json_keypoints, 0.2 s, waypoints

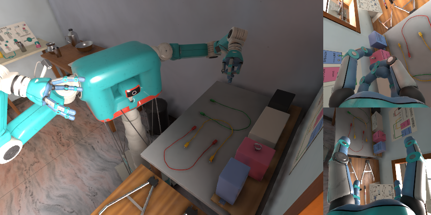R 339 -261 501, 38 76 -53, 92 -37 12, 126, tips 0 -73 123, 72 0 123, 0 72 123, -72 0 123. L 471 326 380, 46 -69 -55, -86 -50 -10, 0, tips 0 -11 105, 22 0 123, 0 14 79, -22 0 123. Base. Camera 884 -273 834, -65 38 -65, 57 81 -10
{"right": {"points": [293.5, -351.9, 564.6, 271.5, -233.4, 492.4, 405.9, -287.8, 510.0], "thumb": [0.0, -72.6, 123.2], "index": [72.4, 0.0, 123.3], "middle": [0.0, 72.4, 123.3], "ring": [-72.4, 0.0, 123.3]}, "left": {"points": [415.5, 408.6, 446.1, 462.5, 320.6, 378.7, 479.8, 330.6, 380.7], "thumb": [0.0, -10.8, 104.9], "index": [21.7, 0.0, 122.9], "middle": [0.0, 14.2, 78.6], "ring": [-21.7, 0.0, 122.9]}, "base": [0.0, 0.0, 0.000]}

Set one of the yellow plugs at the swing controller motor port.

{"right": {"points": [293.9, -351.8, 564.5, 271.8, -233.3, 492.3, 406.3, -287.7, 509.7]}, "left": {"points": [417.4, 406.8, 439.6, 464.4, 318.9, 372.0, 481.5, 329.2, 373.5], "thumb": [0.0, -23.5, 85.2], "index": [21.7, 0.0, 122.7], "middle": [0.0, 17.0, 78.9], "ring": [-21.7, 0.0, 122.7]}, "base": [-0.1, 0.0, 0.000]}
